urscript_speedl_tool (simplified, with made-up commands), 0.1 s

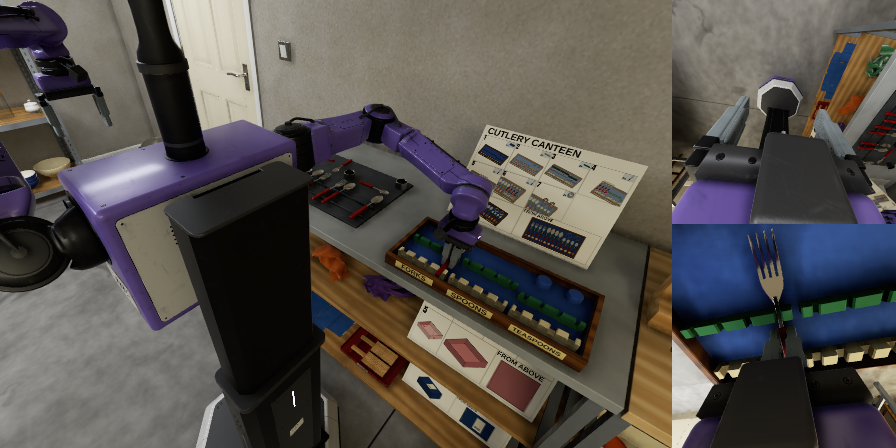R 319 592 631, 0 100 0, 75 0 -67, 11. L -619 304 788, 0 100 0, 67 0 74, 94. Base. Camera 1486, 2 60 80, 100 -3 0

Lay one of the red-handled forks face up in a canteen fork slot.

right: speedl(in_tool([-0.001, -0.004, -0.001, 0.00, 0.00, 0.00]), a=5)
right: rq_move(188)
left: speedl(in_tool([0.000, 0.000, 0.000, 0.00, 0.00, 0.00]), a=5)
left: rq_move(0)
set_base([0.000, 0.000, 0.00])
